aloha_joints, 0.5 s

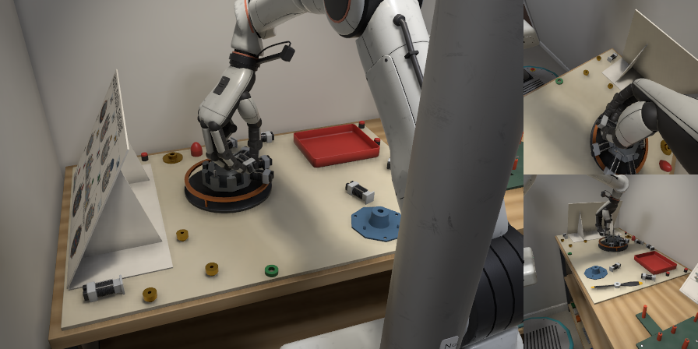R joints -5 36 76 -7 97 -133, 620 111 129, -7 -26 -96, -27 94 -23, 19, tips 21 45 177, 34 86 178, 9 85 178, -15 61 80, -31 60 72. Torso joints 508. Base. Camera -245 325 628, 82 -24 -52, -29 -96 -2
[-0.089, 0.621, 1.323, -0.120, 1.688, -2.318, 0.14, 0.021, 0.045, 0.177, 0.034, 0.086, 0.178, 0.009, 0.085, 0.178, -0.015, 0.061, 0.080, -0.031, 0.060, 0.072, 0.508, 0.000, 0.000, 0.000]

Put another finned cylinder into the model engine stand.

[-0.089, 0.632, 1.332, -0.106, 1.669, -2.324, 0.03, 0.022, 0.055, 0.174, 0.032, 0.080, 0.176, 0.009, 0.081, 0.176, -0.015, 0.061, 0.080, -0.031, 0.059, 0.072, 0.508, 0.000, 0.000, 0.000]
